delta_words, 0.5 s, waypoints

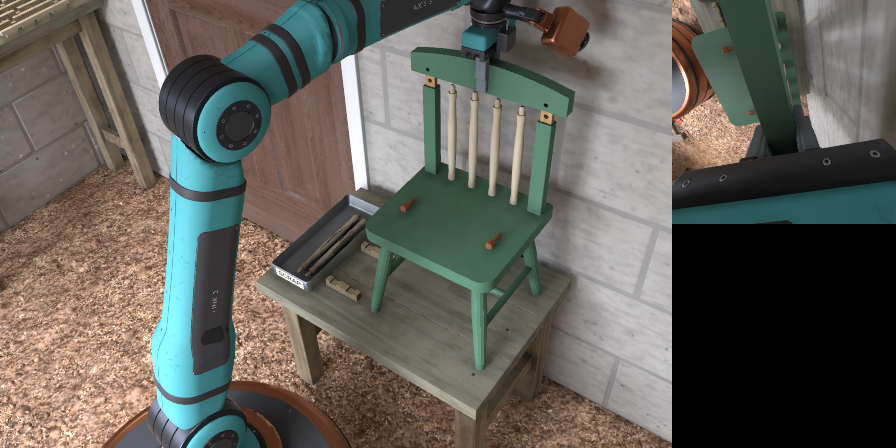R 208 707 1123, 0 100 0, 63 0 77, 24. Camera 1242, -7 68 73, 99 11 0

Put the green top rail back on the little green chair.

R down 14 close 23
